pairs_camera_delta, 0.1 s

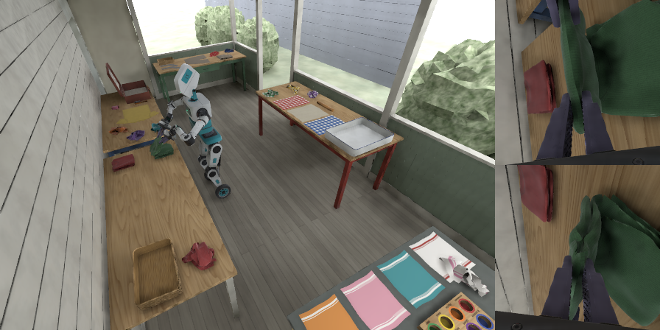R -942 -295 2546, -38 91 -14, 62 37 69, 13. L -889 -228 2461, -76 51 41, 62 37 69, 13. Base. Camera 1506, -5 -77 -64

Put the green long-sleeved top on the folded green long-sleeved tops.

R: position x=+14 y=+5 z=+13 rotation rx=+0.3 ry=+0.9 rz=-1.1 grip=-6 | L: position x=+14 y=+6 z=+12 rotation rx=+0.6 ry=+0.6 rz=-0.7 grip=-5 | base forward=+0 left=+0 turn_left=+0.0
